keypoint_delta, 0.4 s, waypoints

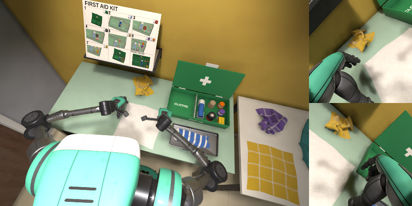R 85 885 378, 0 100 0, 18 0 98, 54, tips 14 0 124, 15 93 126, 6 44 74, -10 40 66, -21 39 60. L -156 883 439, 0 100 0, -35 0 -94, 96, tips 15 12 123, 21 -104 125, 4 -105 126, -12 -104 122, -28 -102 104. Base. Camera 1019, 5 87 48, 100 -5 0

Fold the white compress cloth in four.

R500500499496501476505499527t501490499i506510500m498539547r498523547l499512536 L500500500501500500501500500t501499500i500498500m500499500r500497500l500497499 B500500500
